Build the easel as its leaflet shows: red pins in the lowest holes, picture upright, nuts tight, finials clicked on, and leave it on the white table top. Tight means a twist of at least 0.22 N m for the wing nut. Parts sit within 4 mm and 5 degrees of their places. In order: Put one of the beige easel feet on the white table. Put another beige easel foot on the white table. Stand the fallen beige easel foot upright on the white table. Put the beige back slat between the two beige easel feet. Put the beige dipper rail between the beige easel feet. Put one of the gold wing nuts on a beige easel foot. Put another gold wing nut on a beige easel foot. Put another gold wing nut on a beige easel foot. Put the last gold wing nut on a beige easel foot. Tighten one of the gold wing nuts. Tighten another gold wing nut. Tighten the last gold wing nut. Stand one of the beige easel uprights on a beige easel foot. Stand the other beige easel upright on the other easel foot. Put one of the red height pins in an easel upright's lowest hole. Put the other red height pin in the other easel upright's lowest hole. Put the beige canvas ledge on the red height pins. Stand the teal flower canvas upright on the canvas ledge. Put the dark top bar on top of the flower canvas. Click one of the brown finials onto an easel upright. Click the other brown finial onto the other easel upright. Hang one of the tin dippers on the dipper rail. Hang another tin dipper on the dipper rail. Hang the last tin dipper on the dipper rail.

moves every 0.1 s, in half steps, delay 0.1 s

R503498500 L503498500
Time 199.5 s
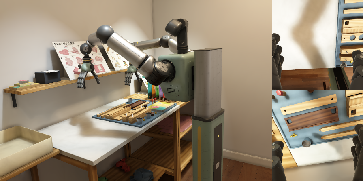C512 R489579715500600500433500426126t500425645i523574647m500574647r477574647e561496691 L417559615499600501568500574126t500576645i523426647m500426647r477426647e461482553

R503500500
L504500498
Re496498502 Le494498505
Re496494505 Le492492504
Re495494506 Le492490504
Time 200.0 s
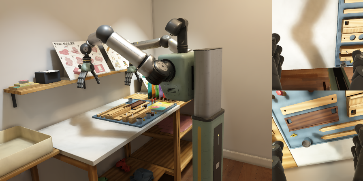C512 R489579715500600500433500426126t500425645i523574647m500574647r477574647e561496691 L417558615500600501567500574126t500576645i523426647m500426647r477426647e461482552

R504502498e494494505 Le490492503
Re494492505 Le488488503
Re494488508 L503500500e488486503
Re494488508 Le488484503
Re494486508 Le486482502
